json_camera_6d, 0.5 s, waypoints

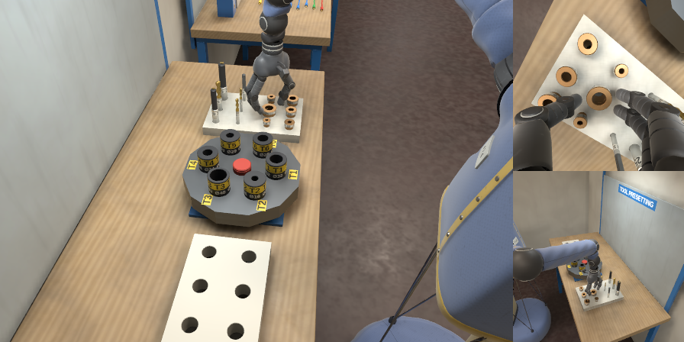R 42 -215 1278, -2 72 69, -91 28 -32, 56, tips 0 -40 177, 15 38 178, -15 38 178. Base. Camera 805, 0 -72 -70
{"arm": {"position": [0.042, -0.215, 1.278], "rotation": [0.422, 0.632, -0.650, -0.907, 0.280, -0.316], "gripper": 0.056, "thumb": [0.000, -0.040, 0.177], "index": [0.015, 0.038, 0.178], "middle": [-0.015, 0.038, 0.178]}, "base": [0.000, 0.000, 0.000]}

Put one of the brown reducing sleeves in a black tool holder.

{"arm": {"position": [0.042, -0.206, 1.286], "rotation": [0.431, 0.632, -0.644, -0.902, 0.285, -0.325], "gripper": 0.038, "thumb": [0.000, -0.030, 0.176], "index": [0.015, 0.030, 0.178], "middle": [-0.015, 0.030, 0.178]}, "base": [0.000, 0.000, 0.000]}
